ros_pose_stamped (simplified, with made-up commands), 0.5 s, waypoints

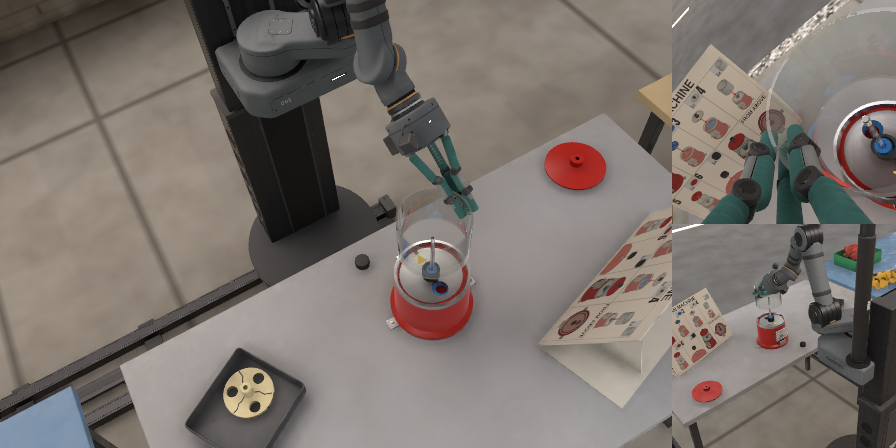R 619 122 307, 78 11 -62, 13 -99 -1, 11. Base. Camera 1151 -307 1305, -52 18 -83, 47 87 -11
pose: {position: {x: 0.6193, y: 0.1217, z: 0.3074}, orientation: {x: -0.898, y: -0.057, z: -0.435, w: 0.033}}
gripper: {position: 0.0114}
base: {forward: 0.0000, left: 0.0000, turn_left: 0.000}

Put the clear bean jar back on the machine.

pose: {position: {x: 0.6181, y: 0.1206, z: 0.2267}, orientation: {x: -0.898, y: -0.055, z: -0.436, w: 0.025}}
gripper: {position: 0.0000}
